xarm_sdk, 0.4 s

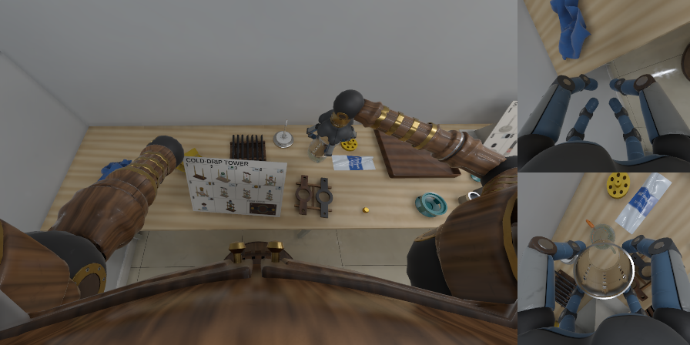R 607 -309 259, 29 -14 -95, -93 17 -31, 95, tips 0 -57 178, 58 0 178, 0 58 178, -58 0 178. L 206 612 212, 37 31 -87, 33 -93 -19, 38, tips 0 29 179, 29 0 179, 0 -29 179, -29 0 179. Base. Camera 99 -2 950, 45 -1 -89, -2 -100 0
right.set_servo_cartesian([607.2, -308.5, 258.6, -161.6, -4.8, -101.9])
right.set_gripper_position(414)
right.move_thumb(0.0, -57.0, 178.2)
right.move_index(57.6, 0.0, 178.4)
right.move_middle(0.0, 57.7, 178.2)
right.move_ring(-57.6, 0.1, 178.1)
left.set_servo_cartesian([205.7, 611.8, 212.1, -167.5, -26.4, 13.8])
left.set_gripper_position(165)
left.move_thumb(0.0, 28.9, 179.0)
left.move_index(28.8, 0.0, 178.8)
left.move_middle(-0.1, -28.6, 178.8)
left.move_ring(-28.8, 0.0, 178.8)
base.move(0.0, 0.0, 0.0)

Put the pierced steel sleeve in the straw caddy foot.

right.set_servo_cartesian([659.9, -206.3, 277.0, -162.5, -4.6, -95.7])
right.set_gripper_position(349)
right.move_thumb(0.0, -43.1, 174.5)
right.move_index(37.0, -0.8, 173.3)
right.move_middle(0.1, 37.3, 172.7)
right.move_ring(-37.3, -0.1, 172.6)
left.set_servo_cartesian([205.4, 611.9, 212.1, -167.6, -26.4, 13.9])
left.move_thumb(0.0, 28.6, 179.3)
left.move_index(28.8, 0.0, 179.2)
left.move_middle(-0.1, -28.6, 179.2)
left.move_ring(-28.7, 0.0, 179.3)
base.move(-0.1, 0.0, 0.0)
